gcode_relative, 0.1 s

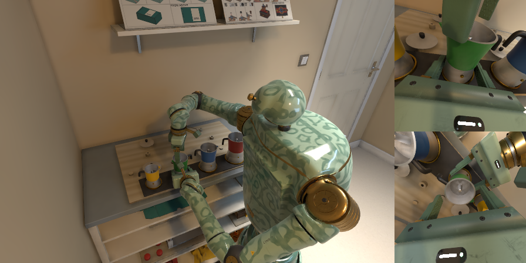R 386 -271 1005, 0 0 -100, 39 92 0, 89. L 387 -265 914, 2 -95 -32, -100 -3 1, 68. Base. Camera 524 524 1637, -22 -82 -53, -96 26 0

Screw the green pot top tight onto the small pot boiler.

T1 G91 G1 X-0.2 Y-0.4 Z-3.4 A0.0 B0.1 C12.7 S88.9
T2 G91 G1 X0.0 Y0.0 Z0.0 A0.0 B0.0 C0.0 S53.5
